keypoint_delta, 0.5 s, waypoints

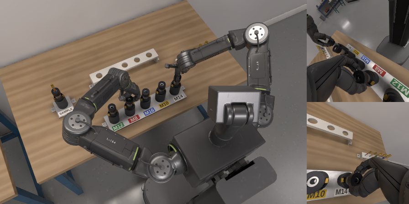R 175 1131 719, -4 95 -30, 9 30 95, 33, tips 12 15 104, 20 59 105, 5 61 105, -8 34 48, -18 34 43. L -58 1130 587, -29 95 -9, -91 -30 -28, 33, tips 12 -16 105, 20 -61 105, 5 -61 105, -8 -35 48, -18 -34 43. Base. Camera 1284, 4 89 45, 100 -5 0

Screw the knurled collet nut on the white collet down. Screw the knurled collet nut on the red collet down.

R522500488440505545481495496t502515497i499491498m501491498r500501499l500500500 L492500463538505608495495529t501485497i499508498m500507498r500500500l500500500 B500500500
